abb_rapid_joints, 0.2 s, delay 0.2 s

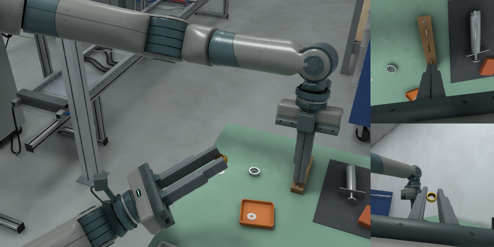R joints 51 -2 -90 76 -89 -43 -44, 633 316 179, 56 71 42, 79 -62 -1, 24. L joints 63 43 -45 47 72 -91 -85, 735 517 36, 9 -23 -97, 98 17 5, 0. Torso joints 691. Camera 931 -216 691, -46 67 -58, 83 56 -1
T_ROB_R: MoveAbsJ [51.1,-2.0,-89.7,75.8,-88.6,-42.7,-44.2], vmax, fine, tool0;
T_ROB_R: g_MoveTo 24.2;
T_ROB_L: MoveAbsJ [63.3,43.2,-44.6,47.3,71.8,-90.5,-84.9], vmax, fine, tool0;
T_ROB_L: g_MoveTo 0.2;
Set_torso [690.5];

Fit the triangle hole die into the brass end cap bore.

T_ROB_R: g_MoveTo 18.7;
T_ROB_L: MoveAbsJ [63.7,43.5,-44.5,47.8,71.8,-91.3,-84.5], vmax, fine, tool0;
